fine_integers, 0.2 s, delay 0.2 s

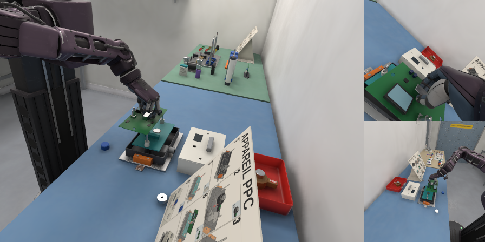R 477 -94 1004, -1 0 -100, 98 18 -1, 11, tips 13 27 105, 19 51 105, 6 50 106, -8 34 48, -18 34 43. Base. Camera 806 -632 1358, -31 80 -50, 90 42 11
47689,-9386,100399,-20024,-24131,126,1081,1314,2694,10457,1942,5071,10520,552,5000,10564,-822,3447,4767,-1810,3405,4348,0,0,0

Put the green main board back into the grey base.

49828,-5971,99669,-20024,-24132,58,0,1474,4548,9819,1882,4247,10250,454,3972,10108,-833,3414,4817,-1780,3409,4349,21,-6,1
